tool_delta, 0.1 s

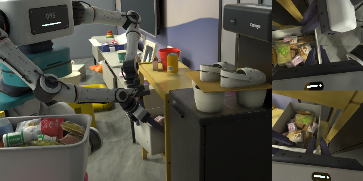R 74 631 1451, 65 70 30, 37 5 -93, 22. L -7 633 1528, 14 96 -23, -92 4 -38, 22. Camera 1071, -1 30 95, 100 5 0

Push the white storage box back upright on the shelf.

R510500486500500500500 L506501484504499495500
